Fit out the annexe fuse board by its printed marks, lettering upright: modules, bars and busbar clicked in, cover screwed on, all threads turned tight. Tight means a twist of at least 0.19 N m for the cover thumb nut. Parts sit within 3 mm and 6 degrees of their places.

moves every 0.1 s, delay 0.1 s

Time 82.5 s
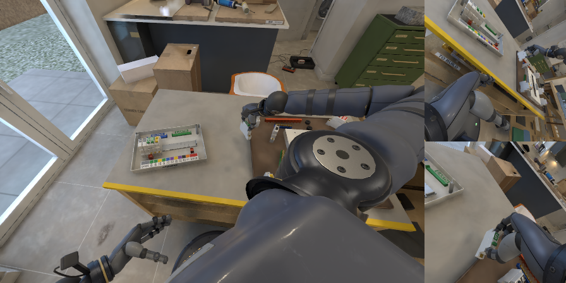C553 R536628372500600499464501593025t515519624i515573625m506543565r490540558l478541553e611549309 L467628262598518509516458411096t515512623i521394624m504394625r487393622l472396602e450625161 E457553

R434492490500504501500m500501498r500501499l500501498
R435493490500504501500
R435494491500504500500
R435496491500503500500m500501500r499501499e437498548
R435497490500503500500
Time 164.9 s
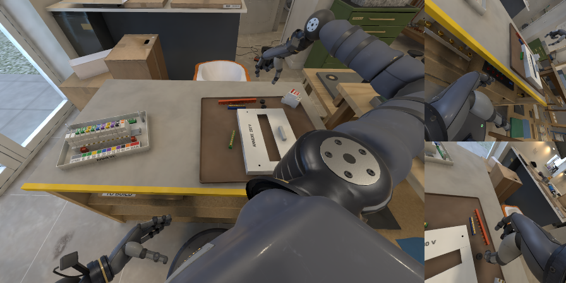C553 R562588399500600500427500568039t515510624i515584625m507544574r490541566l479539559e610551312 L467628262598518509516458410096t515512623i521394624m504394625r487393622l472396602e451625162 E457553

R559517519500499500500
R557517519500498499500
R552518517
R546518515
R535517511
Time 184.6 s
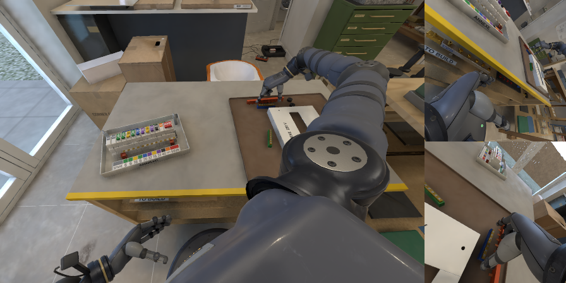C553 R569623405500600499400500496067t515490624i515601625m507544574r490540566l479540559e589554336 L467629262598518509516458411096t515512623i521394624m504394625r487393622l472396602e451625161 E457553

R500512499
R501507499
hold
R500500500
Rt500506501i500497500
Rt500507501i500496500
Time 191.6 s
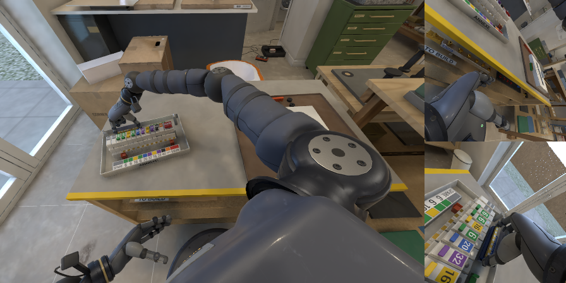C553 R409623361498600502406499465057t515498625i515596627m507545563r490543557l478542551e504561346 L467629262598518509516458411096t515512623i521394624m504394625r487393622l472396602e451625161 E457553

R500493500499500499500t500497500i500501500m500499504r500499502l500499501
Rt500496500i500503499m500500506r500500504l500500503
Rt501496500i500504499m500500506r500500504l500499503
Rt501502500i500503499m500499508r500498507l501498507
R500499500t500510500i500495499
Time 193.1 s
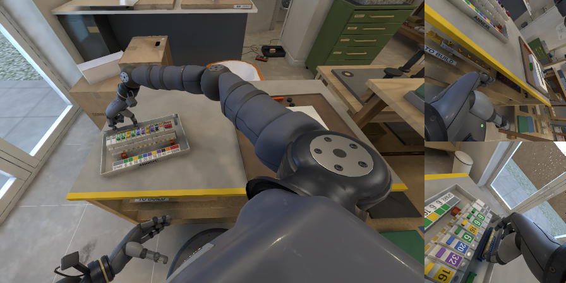C553 R409620362500600500406500465036t515511625i515581625m506543574r490540566l479539560e504561346 L467629262598518509516458411096t515512623i521394624m504394625r487393622l472396602e451625162 E457553

R500501500t500501500i500498500m500501500r500501500l501500500
R500504500i500503500r500500501
R500507500m500500501r500500501l500500501
R500509500i500503500
R500510499
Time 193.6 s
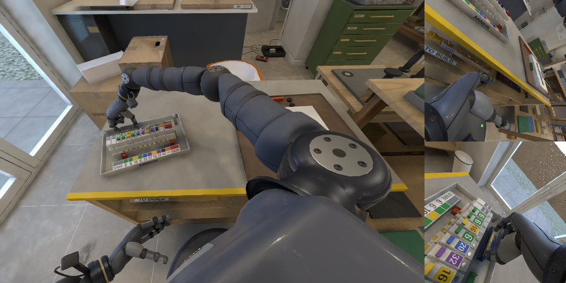C553 R409622362500600500406500466034t515512625i515580625m506544574r490540566l479539560e504562346 L467629262598518509516458411096t515512623i521394624m504394625r487393622l472396602e451625162 E457553

R501515499e497505499
R501518500i500503501e498506498
R501518501e499506498
R502517501t500498500i500508501
R502512501t500497500i500510500
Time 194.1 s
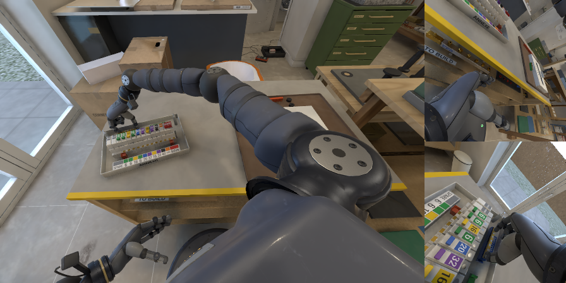C553 R408622362499600501406499466035t515511624i515578625m506544574r490541566l479539560e502562346 L466629263598518509516459410096t515512623i521394624m504394625r487393622l472396602e450625162 E457553

R502504501t500496500i500512500
R501496500t500495500i500512500
R500487499i499511499
R500478499t501500500i500500499
R501477500t500501500i500496500
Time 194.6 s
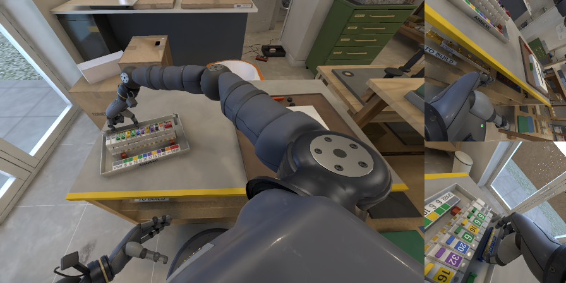C553 R409620361500600500406500465045t515507624i515591625m506543574r490541566l479539560e504560346 L467629262598518509516458411096t515512623i521394624m504394625r487393622l472396602e451625161 E457553

R501487500i500495500
hold
Ri500498500
hold
hold
R509489500500498500500t500492500i500508500
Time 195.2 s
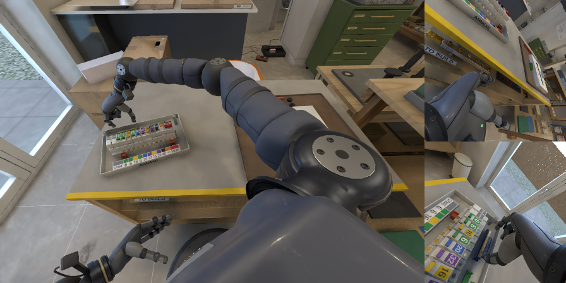C553 R409614362500600500406500465042t515508624i515585625m506543574r490541566l478539560e505557347 L467629262598518509516458411096t515512623i521394624m504394625r487393622l472396602e451625162 E457553

R521480499500496500500t500484500i500517500e523486510
R538482498500493500500t500484499i500516499
R553490497500490500500t500491499
R562494497499488500500
R566496497499487499500e558499507
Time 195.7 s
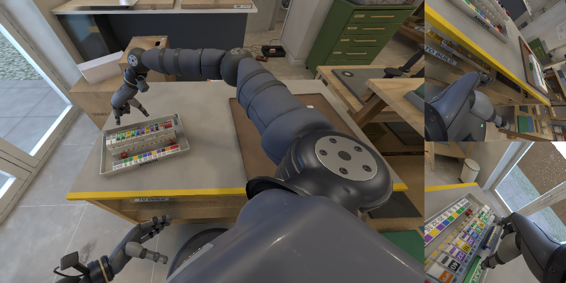C553 R428606361500600501411500454066t515491624i515600625m506543574r490541566l479539560e527553353 L467628262598518509516458411096t515512623i521394624m504394625r487393622l472396602e451625162 E457553

R567496496499487499500i500503499e556497503
R567496496499487499500e557498498
R568497496499487500500e556500494
R568498497499486500500e554501490
R568500497499486499500e550500487
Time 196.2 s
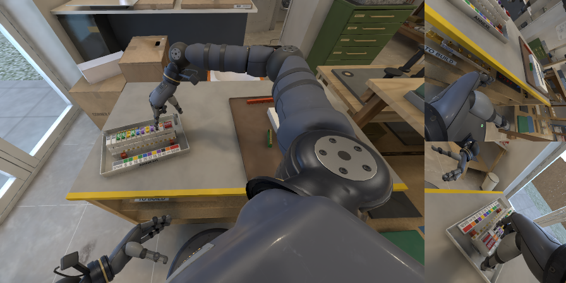C553 R461604359500600500423500436066t515491624i515600626m506543574r490541566l479539560e552552353 L467629262598518509516458411096t515512623i521394624m504394625r487393622l472396602e451625162 E457553

R567501496499487499500e546498485
R567501496500487499500
R568501496500487499500
R568502497499487499500
R567504497499486499500
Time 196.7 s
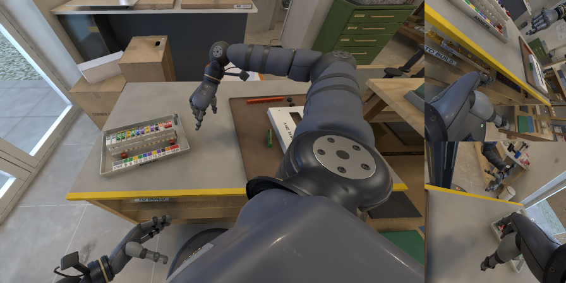C553 R502605356500600500443500418066t515491624i515600626m506543574r490541566l479539560e583551340 L467629262598518509516458411096t515512623i521394624m504394625r487393622l472396602e451625162 E457553

R567505497499486499500
R567505496499487499500
R568506496500487499500
R567506497500487499500
R562507497499488499500
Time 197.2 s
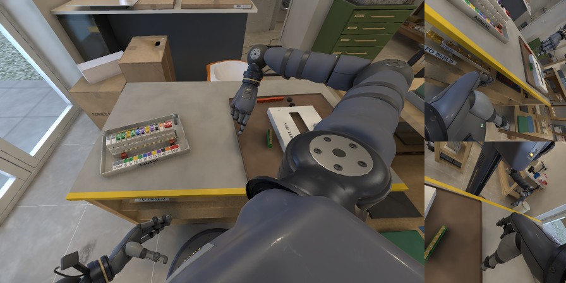C553 R538608354500600500465500406066t515491624i515600626m506543574r490541566l479539560e601549325 L467629262598518509516458411096t515512623i521394624m504394625r487393622l472396602e451625162 E457553

R555508498499489499500e518498479
R543510498500491499500
R530512499500494499500
R516508500
R505503500500499499500
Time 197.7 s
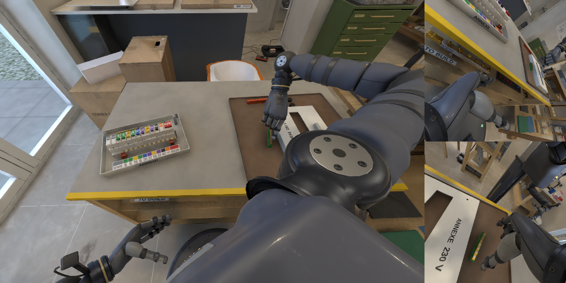C553 R562613352500600500480500402066t515491624i515600626m506543574r490541566l479539560e607547317 L467629262598518509516458411096t515512623i521394624m504394625r487393622l472396602e451625162 E457553

hold
hold
hold
R500510502
R500521504
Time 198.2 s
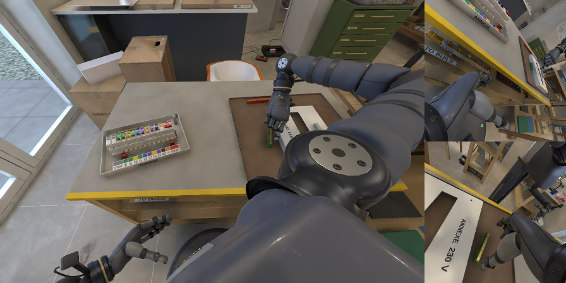C553 R562615353501600500481500402066t515491624i515600626m506543574r490541566l479539560e606548317 L467629262598518509516458411096t515512623i521394624m504394625r487393622l472396602e451625162 E457553

R500525504500500501500
R500523502
R500518500
R500513500
R500507500
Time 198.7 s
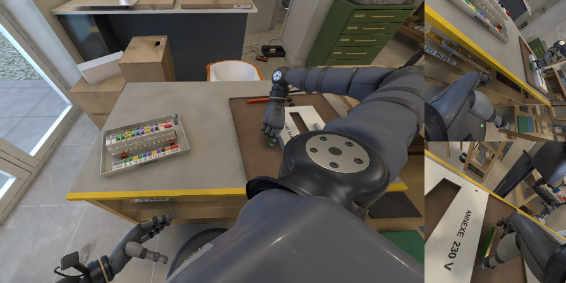C553 R562625354500600500481500402066t515491624i515600626m506543574r490541566l479539560e604548320 L467629262598518509516458411096t515512623i521394624m504394625r487393622l472396602e451625162 E457553

hold
hold
Rt500506501i500498500
Ri500497500
Rt500505500
Rt500501500i500505499
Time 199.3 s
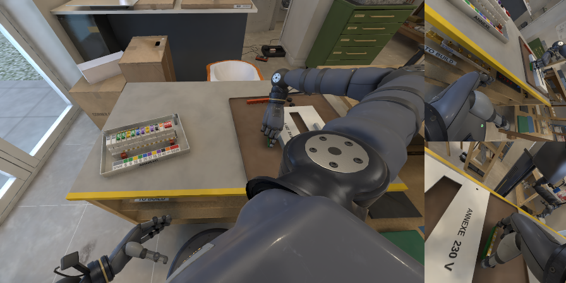C553 R562626354500600500481500402059t515495625i515595627m506543574r490541566l479539560e604548321 L467629262598518509516458411096t515512623i521394624m504394625r487393622l472396602e451625162 E457553

Rt500505501i500501500r500500499l500500499
Rt500507501i500499500m500500497r500500497l501501498
Ri500496501l501500497
Rt500505501m500500497r500500497l501500497
Rt500505501i500495501m500500497r500500497l500500498
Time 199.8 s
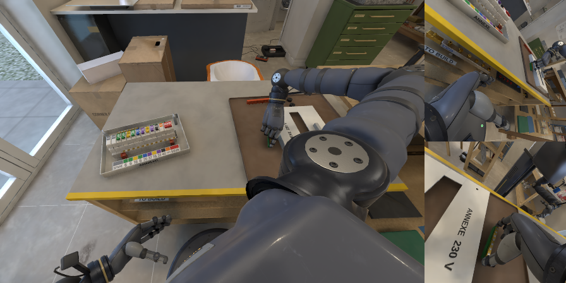C553 R562626354500600500481500402056t515499625i515597626m506544571r490541563l479539557e604548321 L467629262598518509516458411096t515512623i521394624m504394625r487393622l472396602e451625162 E457553

Rr500501498
Rl500501499
Rm500500499
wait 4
R493489501500501500500
R484477502500503500500
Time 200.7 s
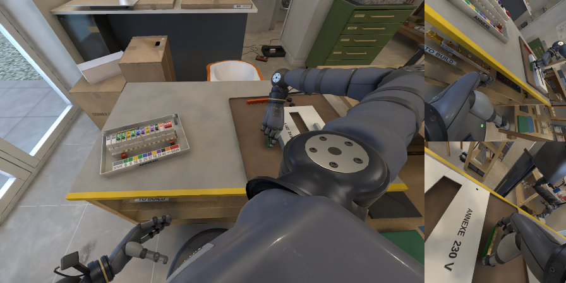C553 R562626354500600500480500402056t515499625i515596627m506544568r490541561l479540555e604548321 L467629262598518509516458411096t515512623i521394624m504394625r487393622l472396602e451625162 E457553

R467477505500508500500i500495501r500500499
R452483507500512500500t500506500i500494501m500500499l500500499
R441486509500513500500t500507500i500493501m500501498r500500498
R437487509500514500500t500509501i500492502r500501498l500501498
R436487509500515500500t500511501i500490501m500501498
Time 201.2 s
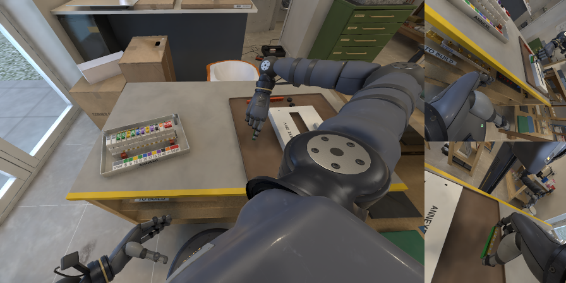C553 R539615357500600500463500407055t515500625i515595627m506544567r490541560l478540554e596550330 L467629262598518509516458411096t515512623i521394624m504394625r487393622l472396602e451625161 E457553

R436487509500515501500t501512501i501488501m500500498r500501498l500501498
R436487509500515501500t501513500m500500498
R436487509501516501500t500513501m500500498r499501498e468500523
R436488509501516501500i500487501l500500499e465497523
R436488509501515500500
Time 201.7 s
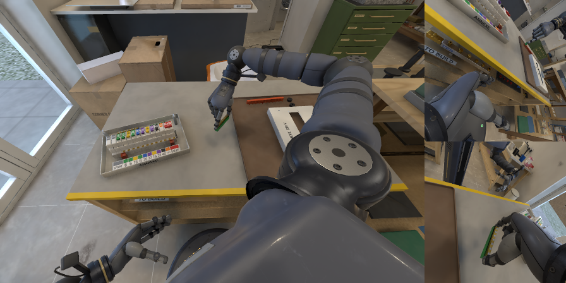C553 R507609362500600499440500420054t515501625i515595626m506545564r490543557l478542552e582552341 L467629262598518509516458411096t515512623i521394624m504394625r487393622l472396602e451625161 E457553

R436487510501515500500
R436488510501515501500
R436493510501516501500
R435498510501516501500t501514500m500500499r500500499e454498512
R435503509501515501500e452498509
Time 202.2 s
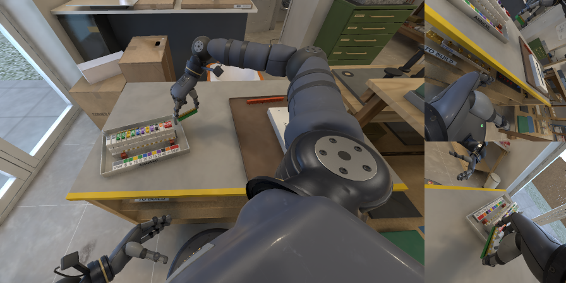C553 R468603368500600499418500443054t515500625i515594626m506545563r490543556l478542551e554551353 L467629262598518509516458411096t515512623i521394624m504394625r487393622l472396602e451625162 E457553

R438510509501515501500e451502506
R448521508501513501500e456507503
R461529507501510501500e466510500
R476530505501506500500
R488527503501503500500
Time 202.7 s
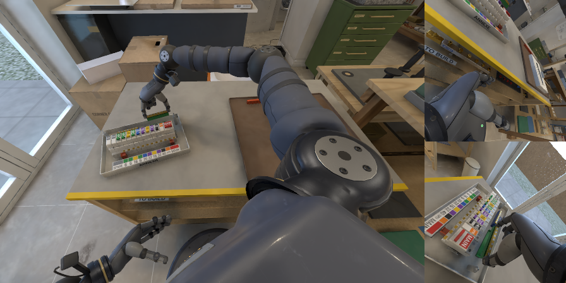C553 R440612371500600499407499463054t515500625i515594626m507545563r490543556l478542551e532554354 L467628262598518509516458411096t515512623i521394624m504394625r487393622l472396602e451625162 E457553

R497517502
R500505501
hold
hold
hold
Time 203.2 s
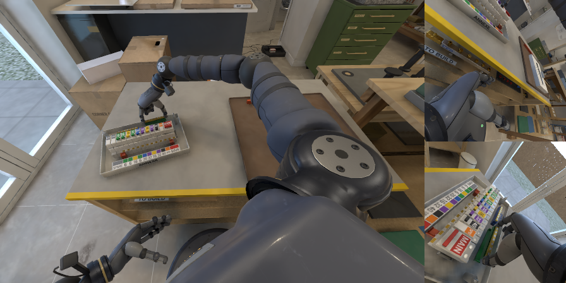C553 R438618372500600500406500465054t515500625i515594626m507545563r490543556l478542551e531557354 L467628262598518509516458411096t515512623i521394624m504394625r487393622l472396602e451625162 E457553

R502503500502500502500
R503505499504500504500
R503508499
R501510499
R499510500
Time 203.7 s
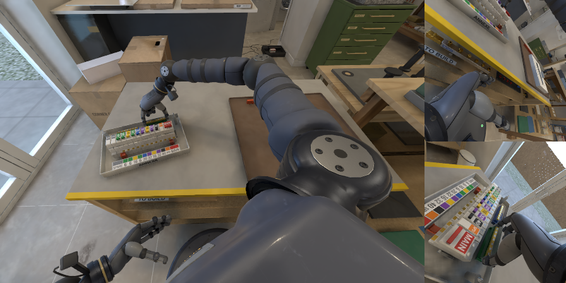C553 R438621372496600504406498465054t515500625i515594626m507545563r490543556l478542551e534558354 L467628262598518509516458411096t515512623i521394624m504394625r487393622l472396602e450625162 E457553

R499508500
R500507500
R501506499501500500500
R501505500t499515501i501486501
R501506500t500511501i501489501
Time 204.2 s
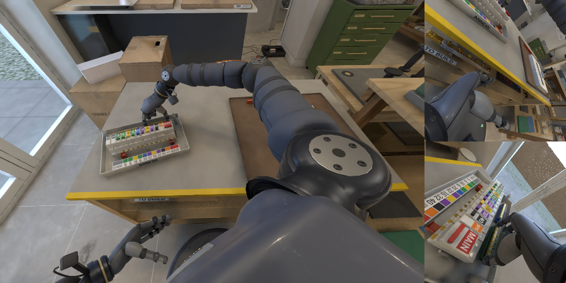C553 R438624372496600505406498465054t515500625i515595626m507545563r490543556l478542551e533560354 L467628262598518509516458410096t515512623i521394624m504394625r487393622l472396602e450625162 E457553

R500504500t500504500i500496500
R501501500t501499500i500501500
Rt501498500i500502500
R501499500499500500500t500497500i500503500
R500495501497501498500t500497500i500503500
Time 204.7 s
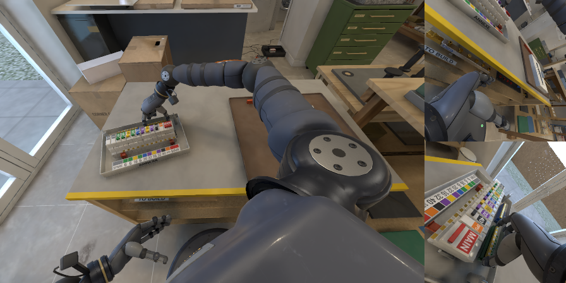C553 R438624372496600504406498465059t515497624i515597626m507545563r490543556l478542551e533560353 L467628262598518509516458411096t515512623i521394624m504394625r487393622l472396602e451625162 E457553

R499490501496501496500
R498490500t500496500m500499503r500499502l500499502
R499493500499500499500t500497500m500499506r500499504l501498503
R500496500r501497505l501498505
Ri500501500m500500506r500499506l501499503
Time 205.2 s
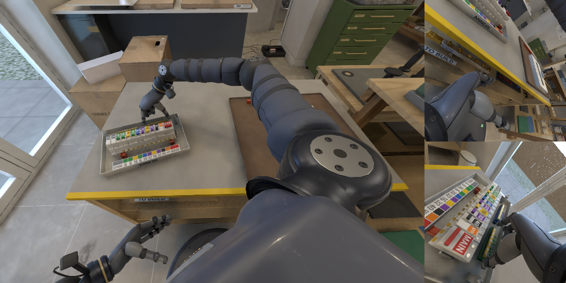C553 R438620372500600500406500466064t515493624i515600626m506544568r490541560l478540554e531558353 L467628262598518509516458411096t515512623i521394624m504394625r487393622l472396602e451625162 E457553

Rm500500506
R500500500t500509500i500494500m500500505r500500505l501500504
Rt500513500i500491500
Rt500511500i500493499l500500503
Rt500511500i500497498
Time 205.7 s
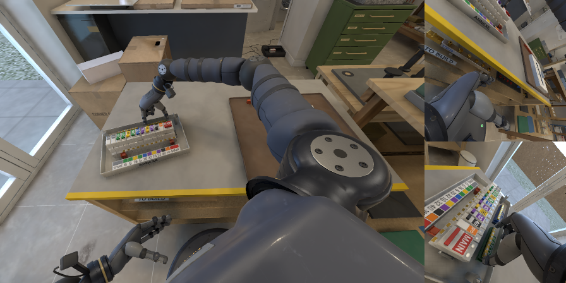C553 R438620372500600500406500466049t515503625i515591627m506544574r490540566l479539559e531558353 L467628262598518509516458411096t515512623i521394624m504394625r487393622l472396602e451625162 E457553

Rt500505500i500493499
Rt500505500i500496500
Rt500503500i500495500
Rt500501500
Rt500505500i500493500m500500499r500500498l500500499
Rt500501500i500498500m499500500r500500499l501500500
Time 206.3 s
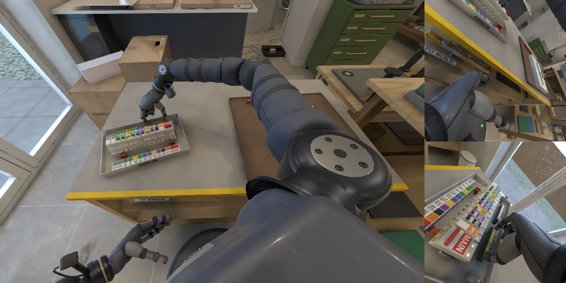C553 R438620372500600500406500466037t515511625i515583625m506544574r490540566l478539560e531558353 L467628262598518509516458411096t515512623i521394624m504394625r487393622l472396602e451625162 E457553

Rt500507500i500493500m500500499r500500499l501500499
Rt500499500i500501500m500500501r500500501l500500501
R500501500t500498500e499498500
R500505500e498499500
R500508500
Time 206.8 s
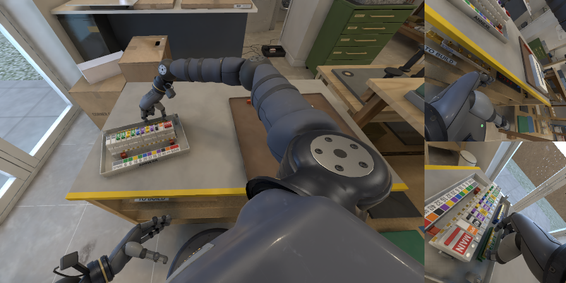C553 R438621372500600500406500466034t515513625i515581625m506544574r490540566l478539560e531558353 L467629262598518509516458411096t515512623i521394624m504394625r487393622l472396602e451625162 E457553

R500511499
R501513500i500501500
R501517500i500502500
R501519501
R502519501i500503500
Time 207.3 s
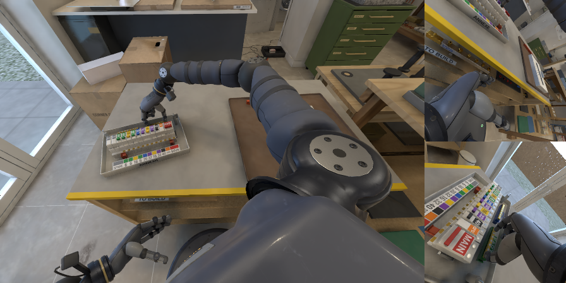C553 R437622373499600500406499466036t515510624i515579625m506544574r490540566l478539560e530560354 L466629263598518509516459410096t515512623i521394624m504394625r487393622l472396602e450625163 E457553

R503515501t500498500i500509501
R503509501i500510501
R502501501t499497500i499511500
R501492500t499497500i499511500
R499483499t500499500i500508499
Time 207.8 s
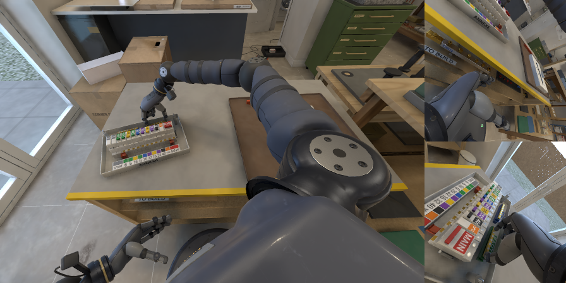C553 R438622372500600500406500465042t515508624i515587625m506544574r490540566l478539560e531559353 L467629262598518509516458411096t515512623i521394624m504394625r487393622l472396602e451625161 E457553

R500476499i500498500e501486502
R501481499i500495500
hold
R500499501
Ri500499500
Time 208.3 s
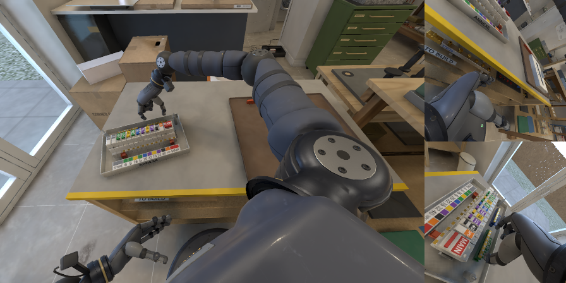C553 R438614372500600500406500466042t515508624i515586625m506544574r490540566l478539560e532554354 L467628262598518509516458411096t515512623i521394624m504394625r487393622l472396602e451625162 E457553

hold
hold
Ri501501500
Rt500496501i502506501m499501511
Rt500489501i505512501m499511532
Rt500483499i506514500m499539546
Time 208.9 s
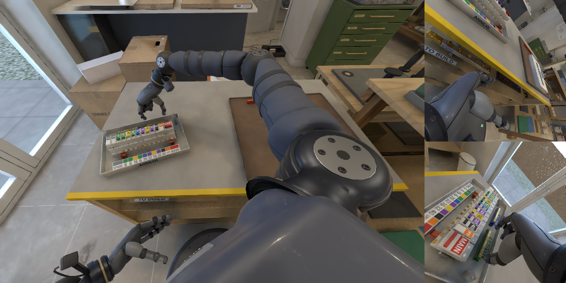C553 R438614372500600500406500466047t515505625i516590626m506543582r490540566l478539560e532554354 L467628262598518509516458411096t515512623i521394624m504394625r487393622l472396602e451625162 E457553

Rt500485498i507513498m501559536
Rm501546517
Ri502503499m501527502
hold
hold
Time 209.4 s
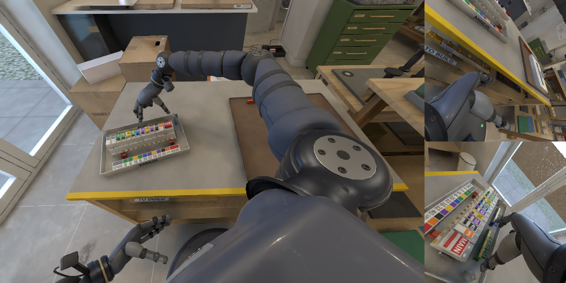C553 R438614372500600500406500466096t515488623i524605625m506604626r490540566l478539560e532554354 L467628262598518509516458411096t515512623i521394624m504394625r487393622l472396602e451625162 E457553

hold
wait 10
R501498500500501500500t500503501i500499500m500499500
R509490503500504500500t500514501i500491500m500490500
R520481507500508500500t500516501i500489500m500487500
R536483512500514499500t500513500i500491499m500488500
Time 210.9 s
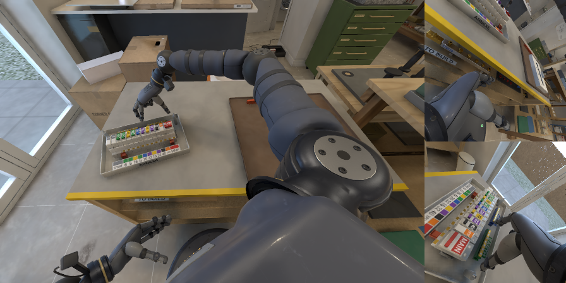C553 R441611373500600500405500470087t515497625i523597626m506600625r490540566l478539560e538552354 L467628262598518509516458411096t515512623i521394624m504394625r487393622l472396602e451625162 E457553

R550490517500519498500t500512500i500490499m500488500e551488498
R559495520500522498500t500514500i500488500m500488500e556490492
R562496521500524498500t500514500i500487500m500488500e558493487
R563497521500525498500t500511500i500488500m500488500e553495484
R563497522500524498500t500509500i500488500m500488500e550498481
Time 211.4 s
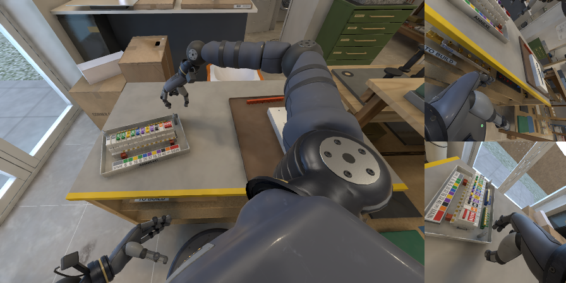C553 R471606383503600500400503509047t515518624i524579625m506581625r490540566l478539560e567547349 L467629262598518509516458411096t515512623i521394624m504394625r487393622l472396602e451625161 E457553

R563498522499524498500t500509500i500489500m500488500e546500478
R563500522499525498500t500501500i500499500m500499500l501500499
R563501522499525498500t500506498i500497499m500497499r500500498l501500498
R563501522499524498500t500499500i500499500m500499500r499500500l501500500
R563503522499524498500t500505499i500496499m500496499r500500499l500500499
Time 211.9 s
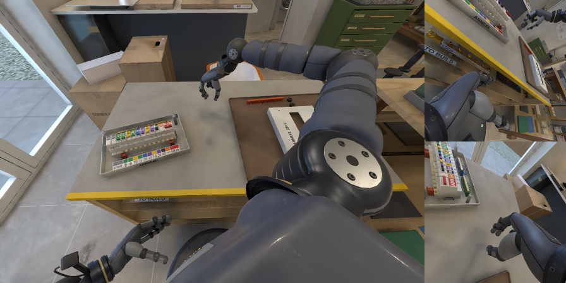C553 R502606394505600496413506549029t515525624i524569625m506571625r490540566l479539559e586548339 L467629262598518509516458411096t515512623i521394624m504394625r487393622l472396602e451625162 E457553

R563504522499525498500t501508498i499495499m500495499r500500497l500500498
R563505523499525498500t500499500i500501500m500500501r500500501l500500501
R563506522499524498500t500502500i500499500m500499500r500500501l500500501
R563507522499524498500t499496502i501501501m500500501r500500502
R562507522498524499500t500501500m500498499
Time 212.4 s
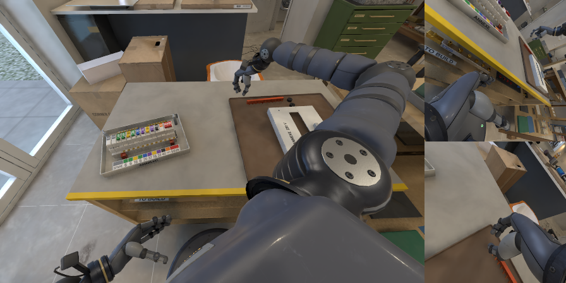C553 R541609407505599491449510586021t516530623i523565624m506566625r490540566l479539559e599550326 L467629262598518509516458411096t515512623i521394624m504394625r487393622l472396602e451625162 E457553

R557508520498522499500t500498501m500500501
R551509518499520499500e502503497
R539511514500516499500e499503499
R527512510500511499500e498501501
R514508505500505499500e498500502
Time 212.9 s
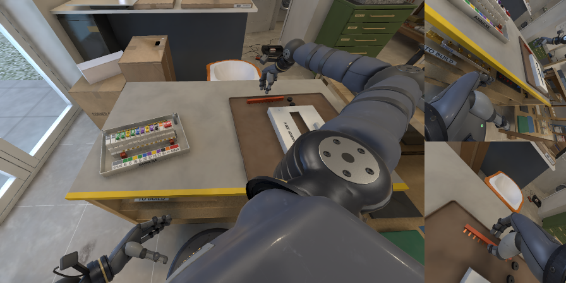C553 R568613416501599487484513598023t515528625i524566625m506566626r490540566l479539559e600550325 L467628262598518509516458411096t515512623i521394624m504394625r487393622l472396602e450625162 E457553

Re499500500
hold
hold
hold
R499510500499500500500
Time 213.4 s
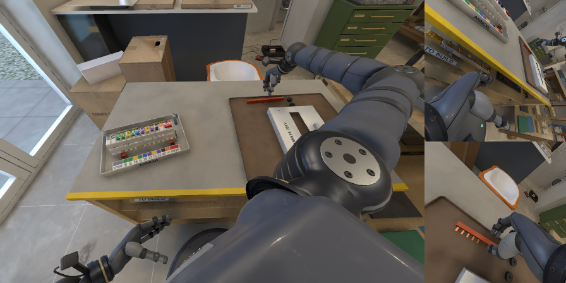C553 R571615417502599487486513598023t515528625i524566625m506566626r490540566l479539559e600551325 L467628262598518509516458411096t515512623i521394624m504394625r487393622l472396602e451625162 E457553

R498519500
R498522501
R499521500500499500500
R500516500
R500512500
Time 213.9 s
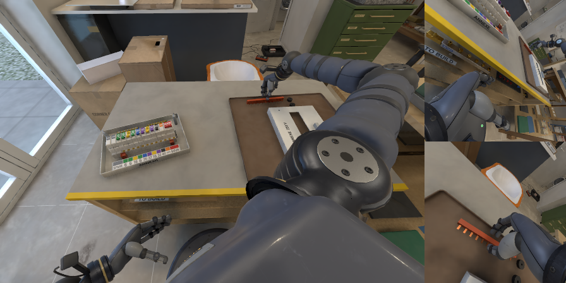C553 R570625417502599486486514598023t515528625i524566625m506566626r490540566l479539559e598551328 L467628262598518509516458411096t515512623i521394624m504394625r487393622l472396602e451625161 E457553

R500506500
hold
hold
Rt500506500i500495500m500494499
R500500500
Rt500506500i500495500m500494500
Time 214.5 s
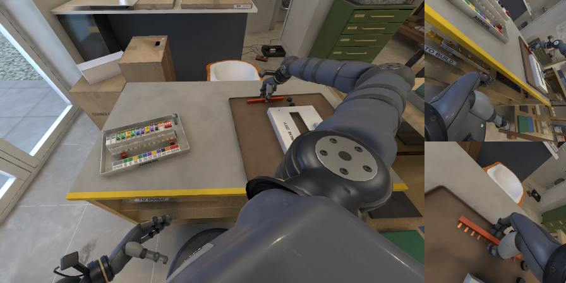C553 R570627417502599486486514598017t515531625i524563625m506563625r490540566l479539559e598551328 L467628262598518509516458411096t515512623i521394624m504394625r487393622l472396602e451625162 E457553

Rt500505500i500495500m500495500
Rt500505500i500495500m500495500
Rt500500499i500495500m500499500
Rt500506498i499498499m500498499
Rt501512496i498496498m500496498r500500498l500500498
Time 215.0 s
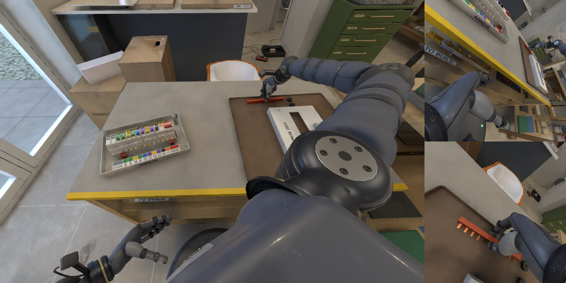C553 R570627417502599486486514598010t515534625i525558626m506558626r490540566l479539559e598551328 L467628262598518509516458411096t515512623i521394624m504394625r487393622l472396602e451625162 E457553

Rt501517494i498495497m500494496r500500497l501500497
Rr500500497
Rt501514496i499493498m499493497r500500497l501501497
Rm499492497r500500497
Rr500500497l500500498
